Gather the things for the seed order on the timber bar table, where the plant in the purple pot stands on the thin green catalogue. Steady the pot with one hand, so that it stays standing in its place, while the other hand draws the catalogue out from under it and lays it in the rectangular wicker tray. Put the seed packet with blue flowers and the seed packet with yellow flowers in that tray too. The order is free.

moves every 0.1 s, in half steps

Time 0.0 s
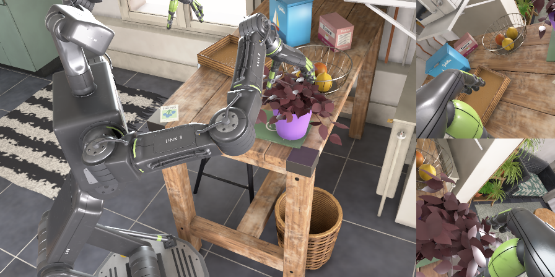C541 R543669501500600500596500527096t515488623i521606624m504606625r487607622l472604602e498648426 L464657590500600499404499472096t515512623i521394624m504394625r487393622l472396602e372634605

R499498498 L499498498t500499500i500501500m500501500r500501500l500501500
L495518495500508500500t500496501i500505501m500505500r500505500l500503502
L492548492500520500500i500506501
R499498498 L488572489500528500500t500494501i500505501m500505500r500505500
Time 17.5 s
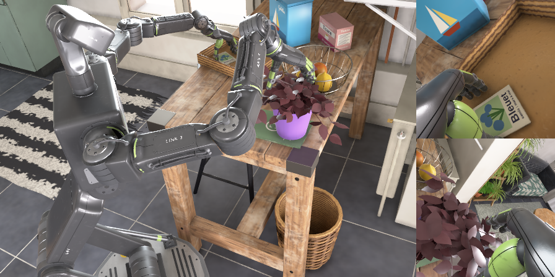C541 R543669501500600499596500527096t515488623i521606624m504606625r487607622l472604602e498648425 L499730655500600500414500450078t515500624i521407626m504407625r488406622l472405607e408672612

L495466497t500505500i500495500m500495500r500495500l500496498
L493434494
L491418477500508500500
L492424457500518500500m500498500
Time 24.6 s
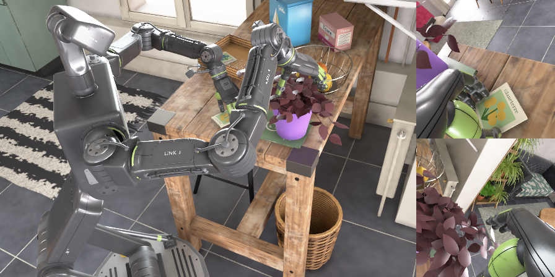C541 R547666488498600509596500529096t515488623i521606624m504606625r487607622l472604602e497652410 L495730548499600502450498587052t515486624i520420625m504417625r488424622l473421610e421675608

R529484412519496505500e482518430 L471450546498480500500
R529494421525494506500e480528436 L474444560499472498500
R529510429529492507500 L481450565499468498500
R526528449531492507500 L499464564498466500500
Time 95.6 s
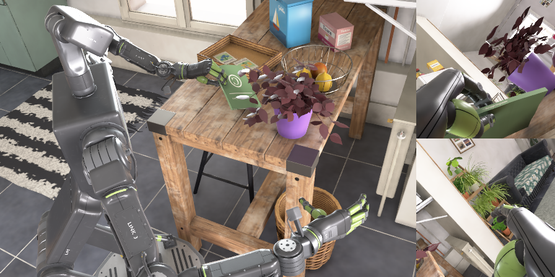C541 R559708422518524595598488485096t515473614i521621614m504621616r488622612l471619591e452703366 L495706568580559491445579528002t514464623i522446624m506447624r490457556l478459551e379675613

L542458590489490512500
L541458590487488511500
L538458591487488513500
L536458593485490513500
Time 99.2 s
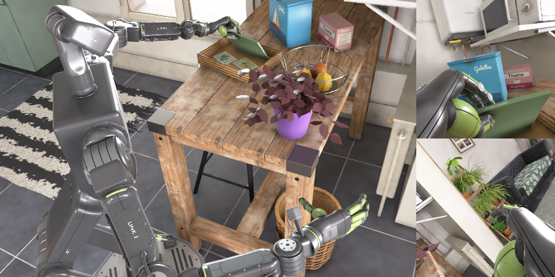C541 R559708422518524595598488485096t515473614i521621614m504621616r488622612l471619591e452702366 L513704648574567494443559443002t514465623i524447624m504447624r490457555l478459551e393674614

L481526483503500497500e479542495
L478528480503500497500e475538494
L478534478m500510494e475536492
L480536479
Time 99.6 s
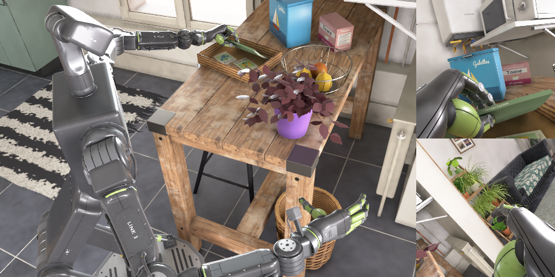C541 R559708422518524595598488485096t515473614i521621614m504621616r488622612l471619591e452702366 L509711644576565496444561444002t514465624i524448624m506447624r490457555l478459551e388682613

L482538481497500503500
L485538484495500505500
L487536487495500505500t505475490i497509496
L487536487494500507500
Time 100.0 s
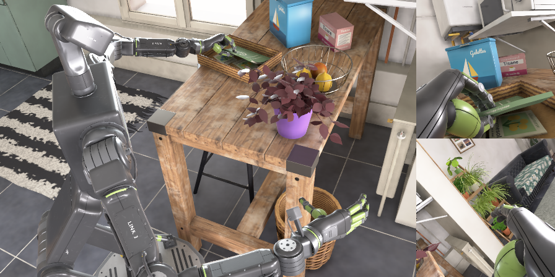C541 R559708422518524595598488485096t515473614i521621614m504621616r488622612l471619591e452702366 L506720641574567494443558443003t514466624i524449624m507447624r490457555l478459551e385686612

L488528489494500507500
L493514496
hold
L496502499498502501500
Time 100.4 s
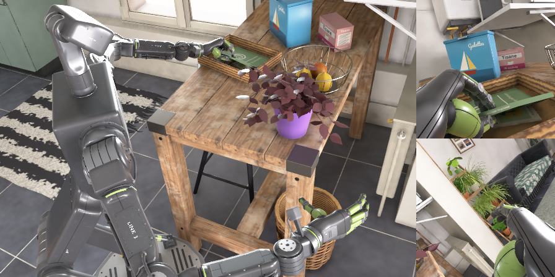C541 R559708422518524595598488485096t515473614i521621614m504621616r488622612l471619591e452702366 L505724639572569493441556441003t513466624i523449624m507446624r490457555l478459551e385686612

hold
hold
Lt505480492i499506497m498509496
Lt502493498i500502499m499503499
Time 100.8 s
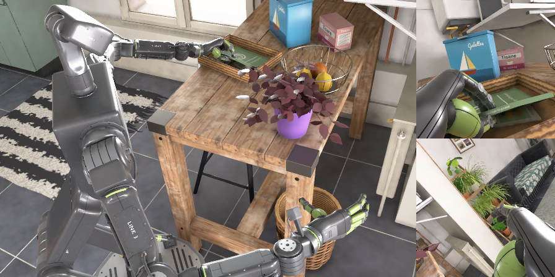C541 R559708422518524595598488485096t515473614i521621614m504621616r488622612l471619591e452702366 L505724639572569492441556441003t513466624i523449624m507446624r490457555l478459551e385686612

L498502500t500501500i500499500m500499500
Lt500503500i500496500m501497500
Lt501504500i500494501m501496500
Lt502508499i500485501m500489500r500502504l500500503
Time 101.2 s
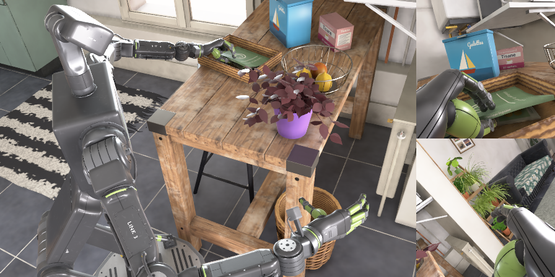C541 R559708422518524595598488485096t515473614i521621614m504621616r488622612l471619591e452702366 L505724639572569492441555441011t512471624i523447623m507442624r490457555l478459551e385687612

Lt503507500i500487502m500487501r500501503l500501503
Lt503505500i500490501m499488501r500502507l501502506
Lt503503500m499497501r500501504l500501503
hold
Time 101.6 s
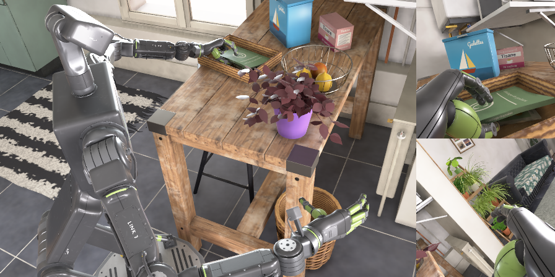C541 R559708422518524595598488485096t515473614i521621614m504621616r488622612l471619591e452702366 L505724640572569492440555441032t515478624i523433625m507429625r490459562l478460556e385686612

Lt501501500i500499500m500503500r500500502l500500502
Lt501500500m500502500r500500502
Lr500500502
Lt500499500r500500502l501500502
Lt500499500r500500502
L499496498t500507500i500492500m500492500
L501494496497500503500t500521499i500480500m500480500
